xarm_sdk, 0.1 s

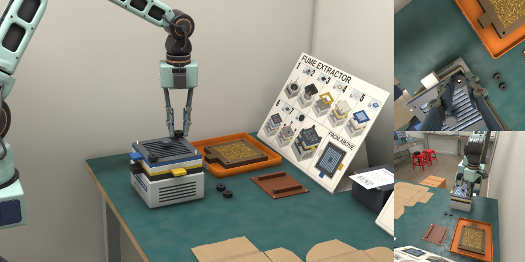R 541 113 154, 0 0 -100, 95 -30 0, 23. Base. Camera -48 -1366 806, 37 85 -38, 92 -39 1
arm.set_servo_cartesian([540.9, 113.1, 154.1, 179.9, -0.1, 72.4])
arm.set_gripper_position(144)
base.move(0.0, 0.0, 0.0)

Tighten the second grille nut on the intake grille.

arm.set_servo_cartesian([540.9, 115.8, 156.1, 179.9, -0.6, 45.2])
arm.set_gripper_position(115)
base.move(-0.1, -0.1, 0.0)
